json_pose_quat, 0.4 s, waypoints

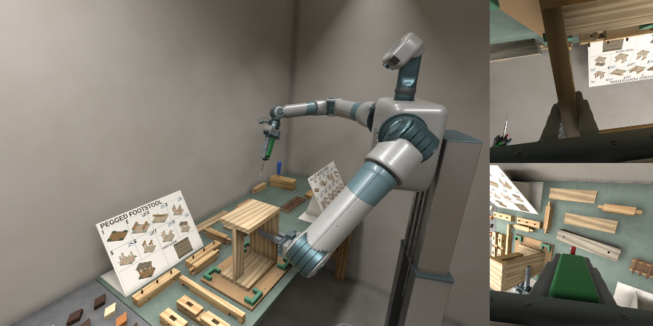R 614 -360 381, 16 39 -91, -27 -86 -42, 42. L 534 26 150, 94 -35 1, 35 94 0, 18. Base. Camera 305 1106 823, 27 -91 -31, -96 -28 1
{"right": {"position": [0.614, -0.360, 0.381], "rotation": [0.212, -0.964, 0.151, -0.048], "gripper": 0.042}, "left": {"position": [0.534, 0.026, 0.150], "rotation": [0.698, 0.126, 0.693, -0.127], "gripper": 0.018}, "base": [0.000, 0.000, 0.000]}

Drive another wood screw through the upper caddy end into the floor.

{"right": {"position": [0.629, -0.198, 0.455], "rotation": [0.220, -0.966, 0.132, -0.032], "gripper": 0.032}, "left": {"rotation": [0.695, 0.127, 0.696, -0.128], "gripper": 0.000}}
